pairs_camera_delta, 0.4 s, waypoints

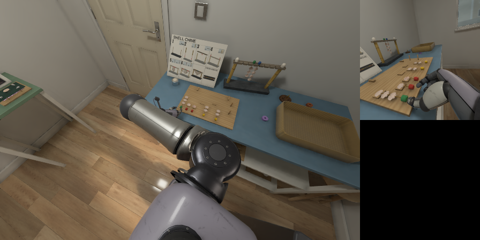R -12 -75 801, 40 -38 83, 89 37 -26, 16, tips 13 19 105, 13 59 106, 5 37 62, -8 34 55. Base. Head -55 58. Camera 1492, 0 -53 -85

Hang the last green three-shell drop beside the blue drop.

position x=+17 y=-11 z=+46 rotation rx=+0.4 ry=-0.3 rz=-0.5 grip=-1 thumb thumb_x=+0 thumb_y=+0 thumb_z=+0 index index_x=+0 index_y=+0 index_z=+0 middle middle_x=+0 middle_y=+0 middle_z=+0 ring ring_x=+0 ring_y=+0 ring_z=-1 | base forward=+0 left=+0 turn_left=+0.0
